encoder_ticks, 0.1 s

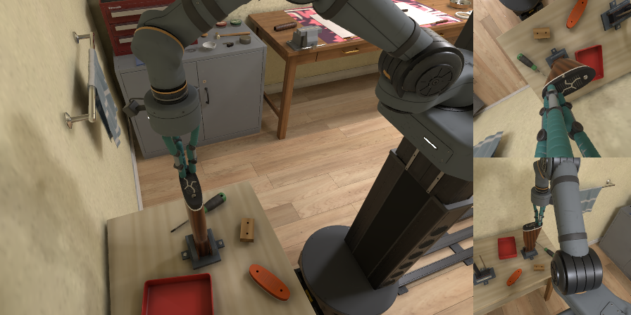R joints -15 27 49 77 -17 65 133, 650 -48 286, -1 1 -100, -31 95 1, 14. Torso joints 926. Base. Camera 656 417 777, -19 -68 -71, -96 27 0
1878,2351,2601,2919,1852,2786,3558,14,926,0,0,2048

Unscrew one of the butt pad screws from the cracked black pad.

1836,2404,2612,2895,1843,2800,3861,14,926,0,0,2048
